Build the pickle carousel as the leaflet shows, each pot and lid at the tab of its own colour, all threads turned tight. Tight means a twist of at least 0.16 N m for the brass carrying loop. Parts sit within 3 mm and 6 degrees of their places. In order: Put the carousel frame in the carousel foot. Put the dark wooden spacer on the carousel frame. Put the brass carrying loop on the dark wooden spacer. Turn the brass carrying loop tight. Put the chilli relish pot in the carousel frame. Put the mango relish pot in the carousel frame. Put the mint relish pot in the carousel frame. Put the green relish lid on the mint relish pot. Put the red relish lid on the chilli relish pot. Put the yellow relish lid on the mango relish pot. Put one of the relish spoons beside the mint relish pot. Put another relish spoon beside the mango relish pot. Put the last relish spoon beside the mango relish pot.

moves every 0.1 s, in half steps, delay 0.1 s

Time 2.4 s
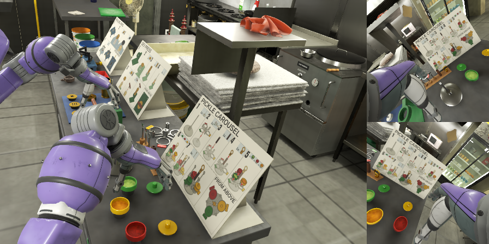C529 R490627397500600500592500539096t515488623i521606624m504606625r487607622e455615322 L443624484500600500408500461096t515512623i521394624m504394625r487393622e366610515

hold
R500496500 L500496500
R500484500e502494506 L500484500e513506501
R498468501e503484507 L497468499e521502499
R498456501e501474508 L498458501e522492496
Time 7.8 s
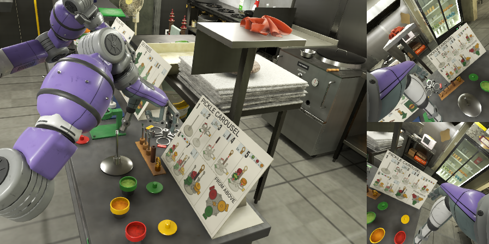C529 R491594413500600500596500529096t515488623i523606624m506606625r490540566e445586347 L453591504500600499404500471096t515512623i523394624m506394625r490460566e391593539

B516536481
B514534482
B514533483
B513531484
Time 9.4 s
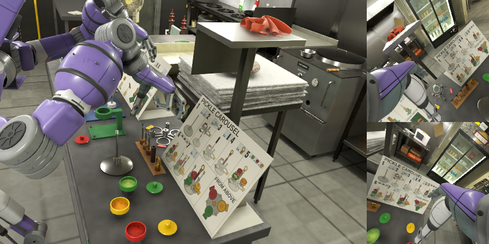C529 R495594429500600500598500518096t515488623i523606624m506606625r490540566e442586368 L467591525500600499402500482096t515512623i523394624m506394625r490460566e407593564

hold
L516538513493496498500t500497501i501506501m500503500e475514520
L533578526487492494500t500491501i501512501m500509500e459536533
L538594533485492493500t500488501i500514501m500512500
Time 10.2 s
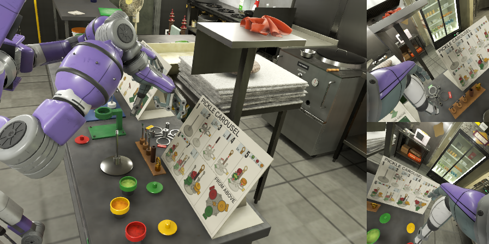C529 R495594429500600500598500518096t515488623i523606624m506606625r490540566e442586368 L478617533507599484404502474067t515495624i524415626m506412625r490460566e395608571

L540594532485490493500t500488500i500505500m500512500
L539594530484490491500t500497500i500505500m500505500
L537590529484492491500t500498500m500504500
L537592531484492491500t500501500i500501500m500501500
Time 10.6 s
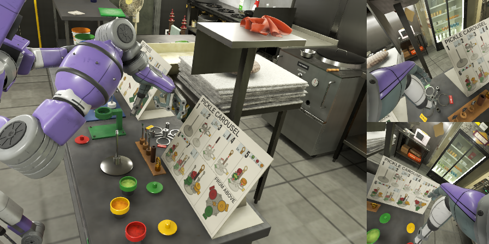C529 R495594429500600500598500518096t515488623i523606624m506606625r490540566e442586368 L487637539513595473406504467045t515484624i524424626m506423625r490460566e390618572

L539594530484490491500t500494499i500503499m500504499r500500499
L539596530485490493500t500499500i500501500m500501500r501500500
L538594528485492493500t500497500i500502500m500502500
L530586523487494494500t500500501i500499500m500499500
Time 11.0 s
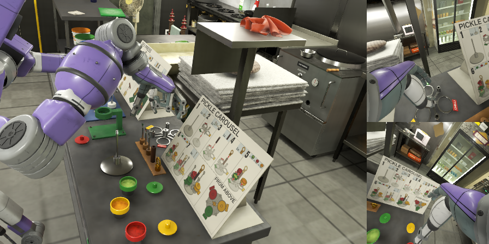C529 R495594429500600500598500518096t515488623i523606624m506606625r490540566e442586368 L495657545520591463408504461040t515481624i524426625m506426625r490460566e390627569

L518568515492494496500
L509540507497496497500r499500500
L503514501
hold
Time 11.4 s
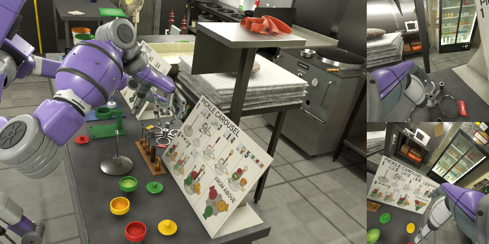C529 R495594429500600500598500518096t515488623i523606624m506606625r490540566e442586368 L499669548523588459410504458040t515481625i524426625m506425625r490460566e390631567

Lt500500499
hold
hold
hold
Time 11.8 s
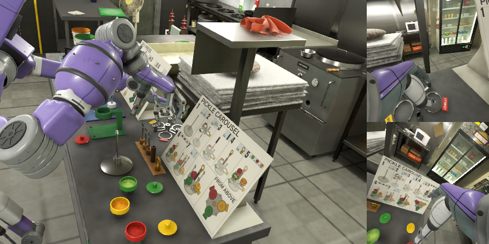C529 R495594429500600500598500518096t515488623i523606624m506606625r490540566e442586368 L499669548524588459410504457040t515481624i524426625m506425625r490460566e390631567

hold
L504498526500488500500
L506498551500474500500
L506498562500468500500
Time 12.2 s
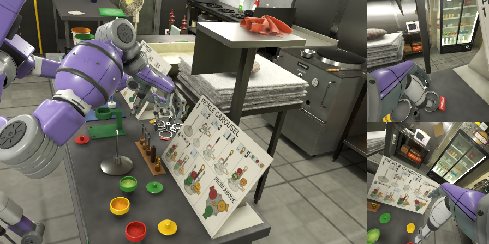C529 R495594429500600500598500518096t515488623i523606624m506606625r490540566e442586368 L499669551526588461412505452040t515481624i524426625m506425625r490460566e390631567

L506498555500470500500
L504498535500482500500
L502500512
hold
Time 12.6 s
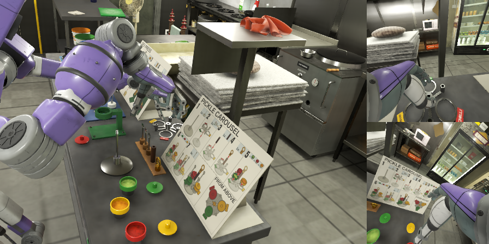C529 R495594429500600500598500518096t515488623i523606624m506606625r490540566e442586368 L500668561532588465422504438040t515481624i524426625m506425625r490460566e390631567

hold
L501514502
L500526506500498500500
L500532506
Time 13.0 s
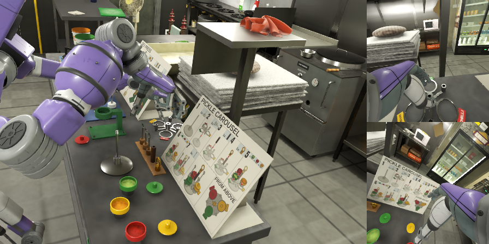C529 R495594429500600500598500518096t515488623i523606624m506606625r490540566e442586368 L500671562532588466422504437040t515481624i524426625m506425625r490460566e390632566

L502530506
L501534502e501504497
L500530500e501504497
L500518500
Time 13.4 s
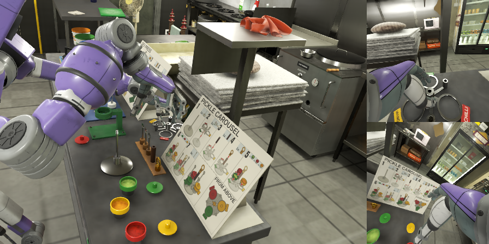C529 R495594429500600500598500518096t515488623i523606624m506606625r490540566e442586368 L501678562533588466422504437040t515481624i524426625m506425625r490460566e390633565

hold
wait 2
Lt500495500i500505500m500505500
Lt500490500i500510500m500510500
Lt500489500i500511500m500511500
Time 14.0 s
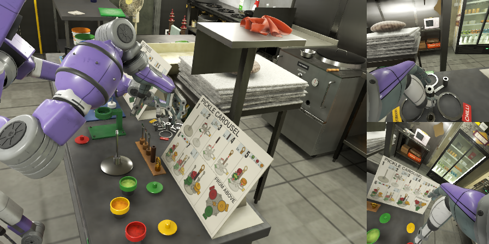C529 R495594429500600500598500518096t515488623i523606624m506606625r490540566e442586368 L501679562533588466422504437035t515478624i524428625m506428625r490460566e390634565

Lt500490500i500511500m500511500
Lt500501500i500499500m500499500
Lt500495498i499500499m500499499r500500498
Lt501486495i499504498m500503497r500500497
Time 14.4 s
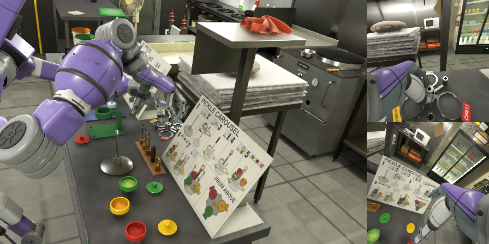C529 R495594429500600500598500518096t515488623i523606624m506606625r490540566e442586368 L501679562533588466422504437021t515472624i524436625m506436625r490460566e390634565

Lt502481493i499508497m500508496
Lt502483494r500500497
Lt502483494i498510497m500509497r500500497
Lt502483495
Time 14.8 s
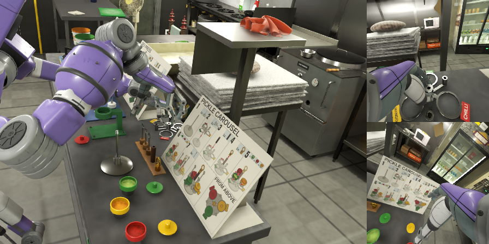C529 R495594429500600500598500518096t515488623i523606624m506606625r490540566e442586368 L501679562533588466422504437016t515468623i524437624m506437624r490460562e390634565

Lr500499497
hold
hold
L500482500t502482494r500499497
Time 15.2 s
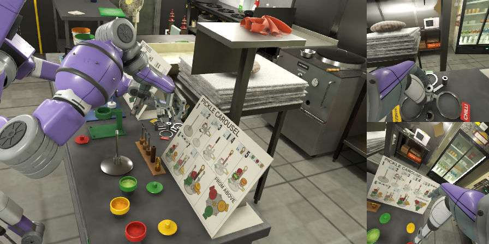C529 R495594429500600500598500518096t515488623i523606624m506606625r490540566e442586368 L501679562533588466422504437016t515468623i523438625m506437624r490459559e390634565

L500462500500502500500
L498430494500506500500
L492412484500512500500
L485406461500520500500
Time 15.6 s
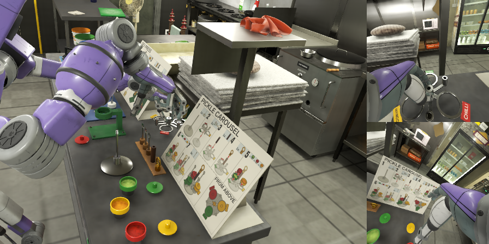C529 R495594429500600500598500518096t515488623i523606624m506606625r490540566e442586368 L500666561531588465420504441016t515468623i523438625m506437624r490458556e390629568

L479412437500524500500
L475416428500524500500
L476416430500524500500
L475416428500526500500e505470509
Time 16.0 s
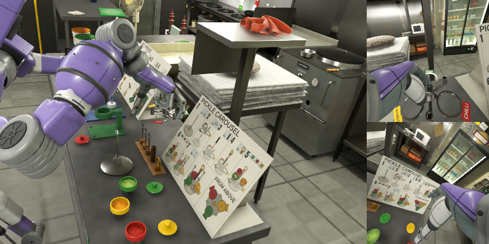C529 R495594429500600500598500518096t515488623i523606624m506606625r490540566e442586368 L495648546524588460411505455016t515468623i523438625m506437624r490458556e389624570

L475418428498526501500e510470505
L475418428498526501500e517474500
L475414426498526501500e524474495
L475418426500526500500e529476493
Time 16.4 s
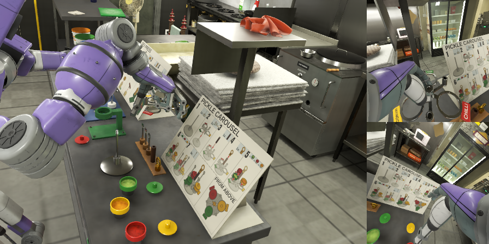C529 R495594429500600500598501518096t515488623i523606624m506606625r490540566e442586368 L489631530516588456404504473016t515468623i523438625m506437624r490458556e392618571

L477418427500524500500e534474489
L475418426498524501500e539472485
L475412428498526501500e542468480
L476420430500526500500e545468477
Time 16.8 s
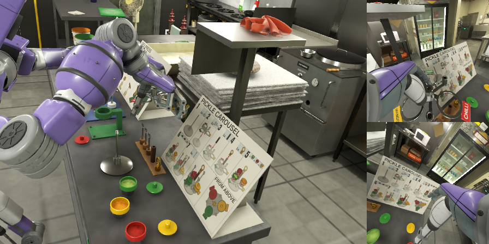C529 R495594429500600500598500518096t515488623i523606624m506606625r490540566e442586368 L484614515508588454400504491016t515468623i523438625m506437624r490458556e400612568

L477416427500524500500e548464474
L475422428500524500500e546462470
L475426433498524501500e542462469
L471456438498524501500
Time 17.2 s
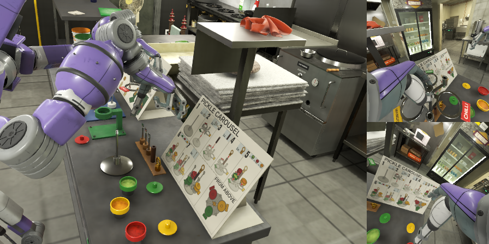C529 R495594429500600500598500518096t515488623i523606624m506606625r490540566e442585368 L478597499500588453401505509016t515468623i523438625m506437624r490458556e410604562

L468498450500520500500
L463542465500518500500
L458576473498516501500
L456594478498516501500
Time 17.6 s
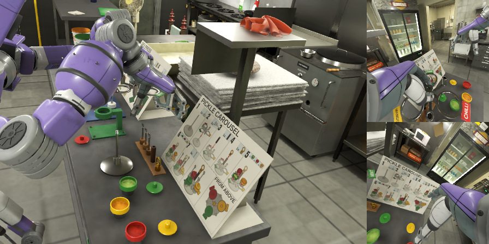C529 R495594429500600500598500518096t515488623i523606624m506606625r490540566e442586368 L470604490493588453403504523016t515468623i523438625m506437624r490458556e409610562

L456598478500516500500
L456598478500514500500
L458596479500514500500
L469582486500510500500
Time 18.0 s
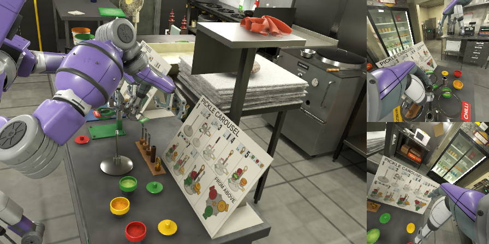C529 R495594429500600500598500518096t515488623i523606624m506606625r490540566e442586368 L461626486488588454406505533016t515468623i523438625m506437624r490458556e400622565

L483568494501506502500e471526509
L493540498
hold
hold
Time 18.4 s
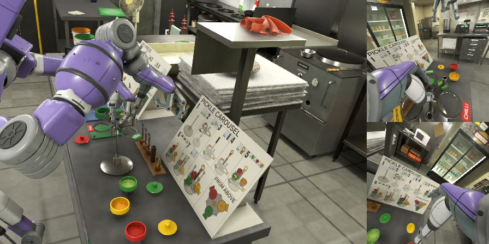C529 R495594429500600500598500518096t515488623i523606624m506606625r490540566e442586368 L458635485486588455407504536016t515468623i523438625m506437624r490458556e396626566

hold
hold
L497504499502500499500
L495510498506500498500
L495512498506500498500
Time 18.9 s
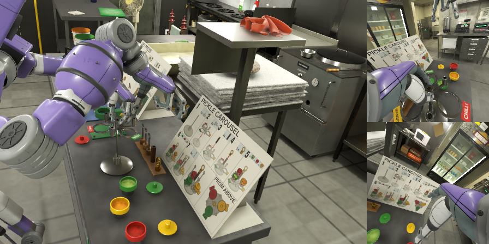C529 R495594429500600500598500518096t515488623i523606624m506606625r490540566e442586368 L458637485487589457407504536016t515468623i523438625m506437624r490458556e396626566

L497510499
L500510500
L501510502
hold
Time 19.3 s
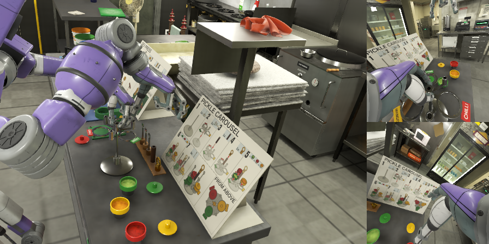C529 R495594429500600500598500518096t515488623i523606624m506606625r490540566e442586368 L458639484487590458407504536016t515468623i523438625m506437624r490458556e395627566

hold
hold
hold
L500518500
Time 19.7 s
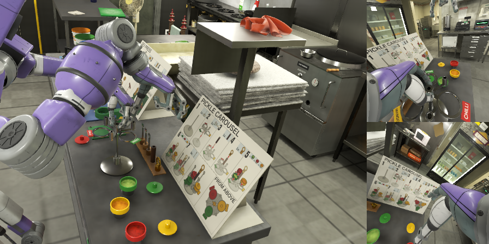C529 R495594429500600500598500518096t515488623i523606624m506606625r490540566e442586368 L458639485487590458407504536016t515468623i523438625m506437624r490458556e395627566

L500538500
L498548501
L500548500
L500550500
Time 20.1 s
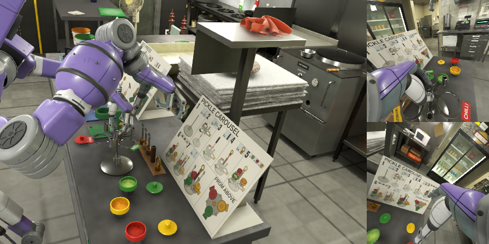C529 R495594429500600500598500518096t515488623i523606624m506606625r490540566e442586368 L458649485487590458407504536016t515468623i523438625m506437624r490458556e392631566

L500546500
L498546501
L498548501
L500544500
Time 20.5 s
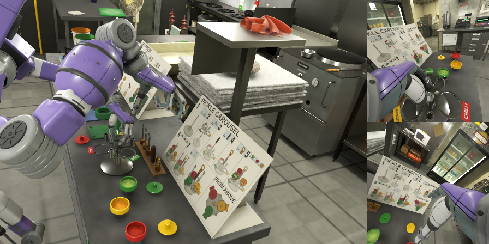C529 R495594429500600500598500518096t515488623i523606624m506606625r490540566e442586368 L458660484487590458407504536016t515468623i523438625m506437624r490458556e389635565

L500538500
L500528500
L500520500
hold
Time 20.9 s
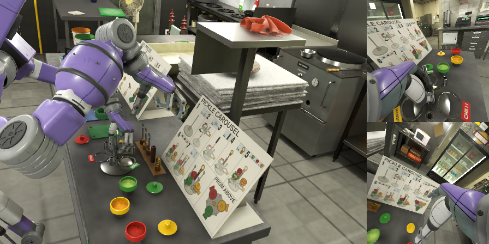C529 R495594429500600500598500518096t515488623i523606624m506606625r490540566e442586368 L458667484487590458407504536016t515468623i523438625m506437624r490458556e387638564

L498500501
hold
L500498500
L500500500t502487496i500507498m499507497r500499500
Lt501495499i500502499m500502499
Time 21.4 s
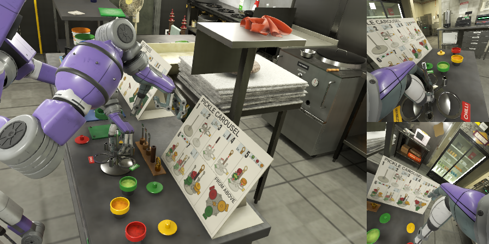C529 R495594429500600500598500518096t515488623i523606624m506606625r490540566e442586368 L458667484487590458407504536016t515468623i523438625m506437624r490458556e387638564

Lt500501500i500499500m500499500r500501500
Lt500501500i499498500m501498500r500501500
Lt500502500i499498500m500498500
Lt500502500i500498500m500498500
Lt500506500i500495500m500495500r500500502
Lt500509501i501492501m500492501r500501505
Lm500493501r500501505
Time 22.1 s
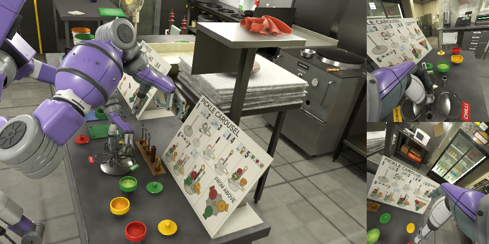C529 R495594429500600500598500518096t515488623i523606624m506606625r490540566e442586368 L458667484487590458407504536027t515474624i523432625m506432624r490458557e387638564

Li500495500r500501506
Lt500502500i500498500m500498500r500501505
hold
Lr500500502
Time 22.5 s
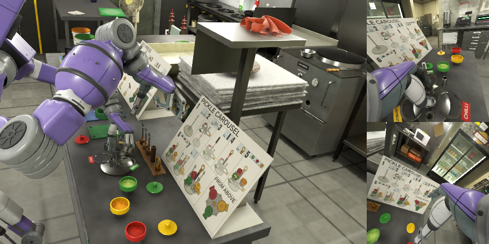C529 R495594429500600500598500518096t515488623i523606624m506606625r490540566e442586368 L458667484487590458407504536039t515480625i523426625m506426625r490460564e387638564

hold
hold
L500480500t500497500i500501500m500501500
L504462500t501493499i500503499m500503499r500500499
L523456511507500497500t500498500i500501500m500501500r500500501
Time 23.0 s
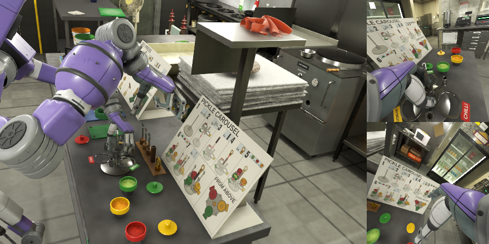C529 R495594429500600500598500518096t515488623i523606624m506606625r490540566e442586368 L458665484487590458407504536038t515479624i523426625m506426625r490460566e388637565

L546458519515498494500t500501500i500501500m500501500r500500501
L566462527521496492500m500500501e551470487
L575468530524496491500
L576476527527496488500
